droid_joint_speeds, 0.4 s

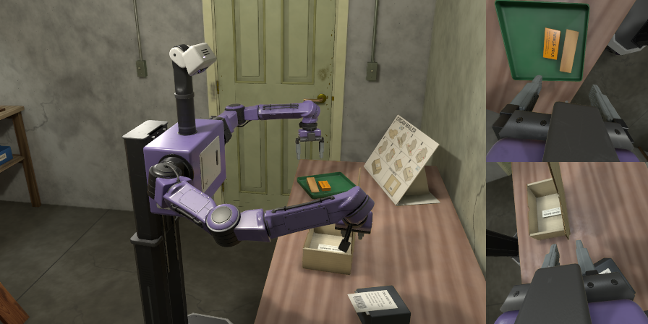R joints 79 37 121 55 -34 -115 -31, 635 -214 1033, -3 64 -77, 100 1 -3, 35. L joints 112 99 72 96 -49 -112 -35, 400 556 954, 5 -13 -99, -94 -35 0, 94. Torso joints 736. Base. Camera 670 -1407 1736, -27 89 -38, 96 28 -3

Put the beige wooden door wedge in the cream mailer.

[0.00, 0.00, 0.00, 0.00, 0.00, 0.00, 0.00, 0.63, -0.15, -0.06, -0.36, -0.01, -0.33, 0.70, -0.33, 0.43, 0.000, 0.000, 0.000, 0.000]
